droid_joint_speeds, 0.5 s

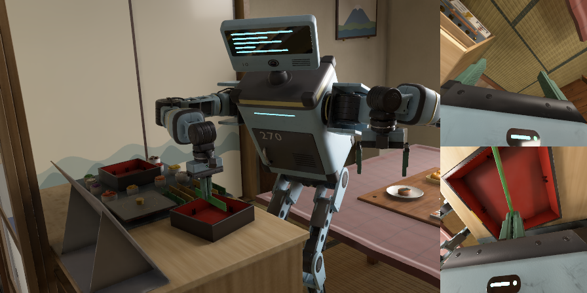R joints 126 17 -96 85 -86 86 -1, 547 -51 92, -1 -1 -100, 93 -36 0, 3. L joints 141 92 -90 125 -80 105 -132, 355 446 188, 0 0 -100, -25 97 0, 110. Torso joints 333. Base. Camera 1585 785 613, -78 -57 -26, -58 81 -6

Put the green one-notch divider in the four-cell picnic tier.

[-0.06, -0.03, -0.03, -0.04, -0.05, -0.05, -0.10, 1.00, 0.00, 0.00, 0.00, 0.00, 0.00, 0.00, 0.00, 0.00, 0.000, 0.000, 0.000, 0.000]
